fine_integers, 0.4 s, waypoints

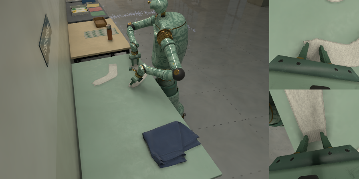R 318 -9 841, -1 0 -100, 88 47 -1, 41. L 328 311 846, 46 -26 -85, -50 -87 0, 35. Base. Camera 218 1580 1791, 6 -78 -63, -100 -5 -3
31842,-874,84111,-16191,-26870,94,4148,32789,31065,84606,27929,-7482,7999,3545,0,0,0

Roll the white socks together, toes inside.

31881,-917,83555,-16200,-26876,53,4148,32771,31167,84007,27942,-7473,7994,3545,23,-9,0
